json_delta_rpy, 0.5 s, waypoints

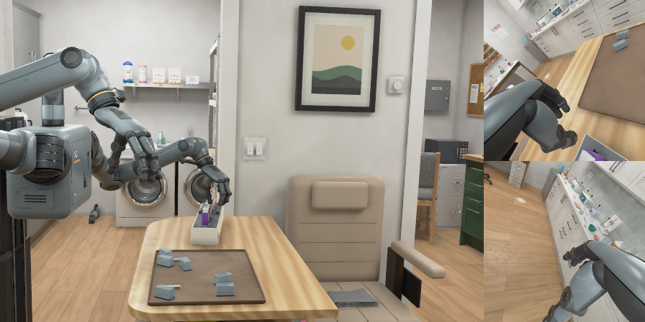R 349 -453 1261, 0 1 -100, 83 -56 0, 96, tips 17 -13 122, 29 106 123, 6 107 125, -18 107 121. L 525 348 1033, 3 -2 -100, -80 59 -3, 34, tips 17 -22 124, 26 -72 124, 6 -72 125, -13 -40 67. Base. Camera 520 -1507 1424, 5 99 -13, 100 -5 3

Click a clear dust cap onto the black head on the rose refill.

{"right": {"position": {"x": 0.0, "y": -0.2, "z": -0.1}, "thumb": {"thumb_x": 0.0, "thumb_y": 0.1, "thumb_z": 0.0}}, "left": {"position": {"x": 11.7, "y": -197.5, "z": -38.3}, "rotation": {"roll": -0.2, "pitch": -0.1, "yaw": -20.9}, "grip": 0.36, "thumb": {"thumb_x": -0.1, "thumb_y": -0.1, "thumb_z": 0.0}, "index": {"index_x": -0.1, "index_y": -0.1, "index_z": 0.0}, "middle": {"middle_x": 0.0, "middle_y": -0.1, "middle_z": 0.0}, "ring": {"ring_x": -0.1, "ring_y": -0.2, "ring_z": -0.5}}}
